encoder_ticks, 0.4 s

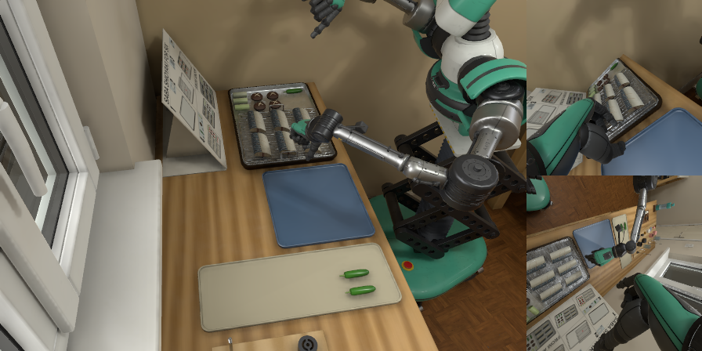R joints 124 10 -59 73 84 -98 -56, 535 33 419, 70 -22 -69, -16 88 -44, 72, tips 15 -12 123, 15 105 124, 6 43 74, -10 40 66, -21 40 59. L joints 87 63 -73 99 113 -62 -54, 532 178 89, 13 -9 -99, -14 98 -11, 17, tips 15 -24 125, 16 -69 125, 7 -43 74, -10 -41 66, -21 -40 59. Torso joints 183. Base. Camera 669 1104 890, -1 -72 -70, -100 1 0
3456,2164,1377,2884,3009,936,1412,72,15,-12,123,15,105,124,6,43,74,-10,40,66,-21,40,59,3040,2760,1220,3179,3338,1343,1434,17,15,-24,125,16,-69,125,7,-43,74,-10,-41,66,-21,-40,59,183,0,0,2048

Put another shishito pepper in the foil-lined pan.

3456,2164,1377,2884,3009,936,1412,72,15,-12,123,15,105,124,6,43,74,-10,40,66,-21,40,59,3002,2877,1265,3141,3400,1252,1296,18,15,-24,125,15,-70,125,7,-43,73,-10,-41,66,-21,-40,59,183,0,0,2048
